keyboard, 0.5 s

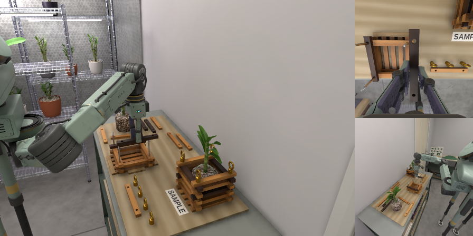R -143 462 851, 1 100 0, 39 -1 -92, 17. Base. Camera 1454, 1 41 91, 100 -2 0

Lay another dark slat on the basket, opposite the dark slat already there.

> a11 f5 w9 x8
